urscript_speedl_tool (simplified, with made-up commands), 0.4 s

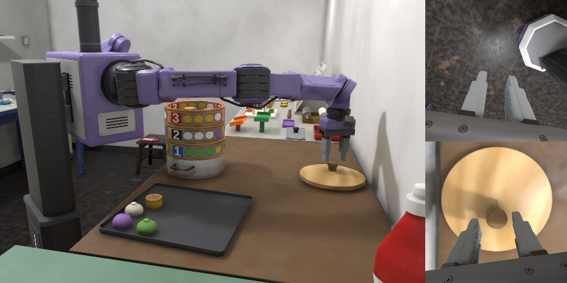R 376 336 1037, 0 100 0, -98 0 -18, 46. L -397 212 1555, 0 100 0, 7 0 -100, 28. Base. Camera 1303, 0 27 96, 100 0 0

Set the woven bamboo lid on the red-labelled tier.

right: speedl(in_tool([0.000, 0.000, 0.047, 0.00, 0.00, 0.00]), a=5)
right: rq_move(132)
left: speedl(in_tool([0.000, 0.000, 0.000, 0.00, 0.00, 0.00]), a=5)
left: rq_move(178)
set_base([0.000, 0.000, 0.000])
